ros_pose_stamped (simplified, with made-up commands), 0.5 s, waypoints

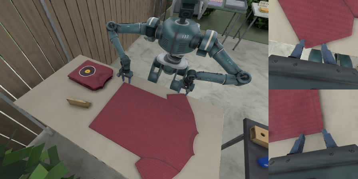R 377 -274 848, -1 1 -100, 0 -100 -1, 51. L 266 201 844, -1 0 -100, -1 -100 0, 50. Base. Camera 1038 135 1661, -57 -29 -77, -47 88 2
right_pose: {position: {x: 0.3772, y: -0.2738, z: 0.8482}, orientation: {x: -1.000, y: 0.002, z: 0.004, w: 0.006}}
right_gripper: {position: 0.0513}
left_pose: {position: {x: 0.2658, y: 0.2006, z: 0.8435}, orientation: {x: -1.000, y: 0.003, z: 0.007, w: 0.001}}
left_gripper: {position: 0.0498}
base: {forward: 0.0000, left: 0.0000, turn_left: 0.000}

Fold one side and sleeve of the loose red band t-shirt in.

right_pose: {position: {x: 0.3720, y: -0.2709, z: 0.8196}, orientation: {x: -1.000, y: 0.007, z: 0.003, w: 0.006}}
left_pose: {position: {x: 0.2629, y: 0.2053, z: 0.8161}, orientation: {x: -1.000, y: 0.003, z: 0.006, w: 0.001}}
base: {forward: -0.0002, left: 0.0000, turn_left: 0.000}
